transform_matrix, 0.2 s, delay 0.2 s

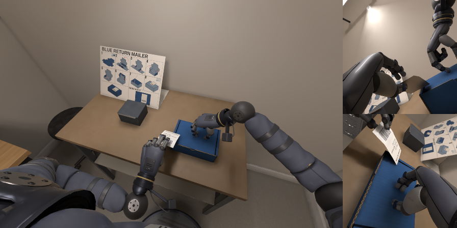R 484 -5 83, 0 0 -100, 18 98 0, 26, tips 15 26 124, 24 67 125, 6 68 125, -10 40 66, -21 39 60. L 376 127 129, 89 -1 -45, -45 1 -89, 13, tips 15 -33 125, 24 -61 126, 6 -60 125, -10 -40 66, -21 -39 60. Base. Head 17 49. Camera 123 23 613, 63 20 -75, 30 -96 0
right matrix: -0.983 0.183 -0.004 0.484 0.183 0.983 -0.002 -0.005 0.004 -0.003 -1.000 0.083; gripper: 0.026; thumb: 0.015 0.026 0.124; index: 0.024 0.067 0.125; middle: 0.006 0.068 0.125; ring: -0.010 0.040 0.066; little: -0.021 0.039 0.060
left matrix: -0.009 -0.450 0.893 0.376 -1.000 0.005 -0.008 0.127 -0.001 -0.893 -0.450 0.129; gripper: 0.013; thumb: 0.015 -0.033 0.125; index: 0.024 -0.061 0.126; middle: 0.006 -0.060 0.125; ring: -0.010 -0.040 0.066; little: -0.021 -0.039 0.060
base: 0.000 0.000 0.000
head: 0.301 0.852

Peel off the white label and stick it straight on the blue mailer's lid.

right matrix: -0.983 0.184 -0.005 0.483 0.184 0.983 -0.001 -0.005 0.005 -0.002 -1.000 0.087; gripper: 0.027; index: 0.024 0.068 0.125; middle: 0.006 0.068 0.126
left matrix: -0.009 -0.451 0.892 0.378 -1.000 0.005 -0.008 0.127 -0.001 -0.892 -0.451 0.128; index: 0.024 -0.061 0.125
